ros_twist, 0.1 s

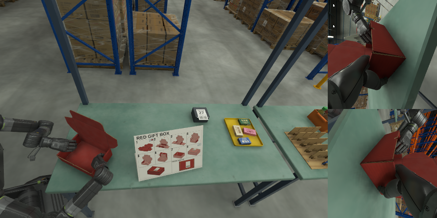R 568 -257 29, 51 37 -78, -55 84 4, 4, tips 15 38 124, 21 56 123, 4 56 125, -12 57 121, -27 57 109. L 432 -48 27, 54 26 -80, -56 82 -12, 7, tips 16 -36 124, 21 -56 124, 4 -58 124, -13 -59 122, -28 -61 109. Base. Camera 539 -802 1014, 45 54 -71, 82 -56 9

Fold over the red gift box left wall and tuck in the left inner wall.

right_twist: {linear: {x: 0.000, y: 0.000, z: 0.000}, angular: {x: 0.00, y: 0.00, z: 0.00}}
right_gripper: {position: 0.000}
right_thumb: {thumb_x: 0.000, thumb_y: -0.092, thumb_z: 0.020}
right_index: {index_x: 0.001, index_y: 0.040, index_z: 0.011}
right_middle: {middle_x: -0.002, middle_y: 0.040, middle_z: 0.011}
right_ring: {ring_x: 0.001, ring_y: 0.021, ring_z: 0.010}
right_little: {little_x: 0.002, little_y: 0.021, little_z: 0.002}
left_twist: {linear: {x: 0.000, y: 0.000, z: 0.000}, angular: {x: 0.00, y: 0.00, z: 0.00}}
left_gripper: {position: 0.006}
left_thumb: {thumb_x: 0.000, thumb_y: 0.044, thumb_z: 0.012}
left_index: {index_x: 0.000, index_y: -0.020, index_z: 0.002}
left_middle: {middle_x: 0.000, middle_y: -0.017, middle_z: 0.002}
left_ring: {ring_x: 0.000, ring_y: -0.019, ring_z: -0.001}
left_little: {little_x: -0.007, little_y: -0.028, little_z: 0.001}
cmd_vel: {linear: {x: 0.000, y: 0.000}, angular: {z: 0.00}}
